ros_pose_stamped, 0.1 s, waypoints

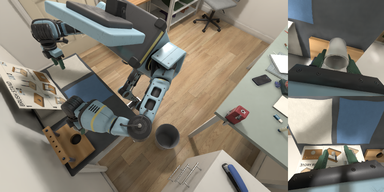R 434 -271 943, 15 3 -99, -20 98 0, 50. L 580 92 835, 28 0 -96, 0 100 0, 59. Base. Camera 497 475 1567, -38 -32 -87, -69 72 3
right_pose: {position: {x: 0.4337, y: -0.2708, z: 0.9431}, orientation: {x: -0.098, y: 0.992, z: 0.008, w: 0.078}}
right_gripper: {position: 0.0502}
left_pose: {position: {x: 0.5798, y: 0.0921, z: 0.8346}, orientation: {x: 0.002, y: 0.990, z: -0.001, w: 0.143}}
left_gripper: {position: 0.0587}
base: {forward: 0.0000, left: 0.0000, turn_left: 0.000}

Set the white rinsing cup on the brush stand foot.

right_pose: {position: {x: 0.4339, y: -0.2705, z: 0.9432}, orientation: {x: -0.098, y: 0.992, z: 0.008, w: 0.078}}
left_pose: {position: {x: 0.6246, y: 0.0959, z: 0.8336}, orientation: {x: -0.002, y: 0.989, z: -0.003, w: 0.146}}
left_gripper: {position: 0.0487}
base: {forward: -0.0001, left: -0.0004, turn_left: -0.001}
